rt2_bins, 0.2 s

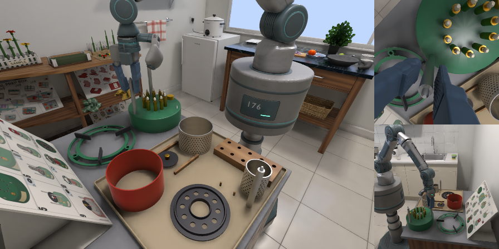R 423 -418 173, 0 0 -100, -28 96 0, 25. Base. Camera 917 19 454, -75 -35 -56, -43 90 2

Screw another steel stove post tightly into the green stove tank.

0 127 125 128 128 128 206 185 128 128 128
